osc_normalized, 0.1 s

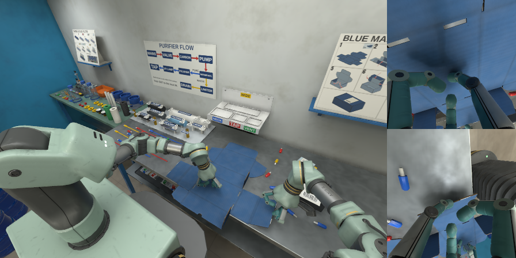R 484 -267 58, -21 16 -96, -69 68 26, 12, tips 0 -4 149, 17 9 108, -17 10 108. L 494 27 15, 12 -25 -96, 96 27 5, 10, tips 0 -1 143, 16 -10 108, -16 -10 108. Base. Camera 22 -253 784, 63 50 -59, 57 -82 -8

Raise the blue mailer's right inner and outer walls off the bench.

[0.001, 0.018, 0.017, 0.014, -0.001, -0.003, 0.84, 0.000, 0.000, 0.000, 0.000, 0.000, 0.000, 0.000, 0.000, 0.000, 0.000, 0.000, 0.000, 0.000, 0.000, 0.000, 0.64, 0.000, 0.000, 0.000, 0.000, 0.000, 0.000, 0.000, 0.000, 0.000, 0.000, 0.000, 0.000]
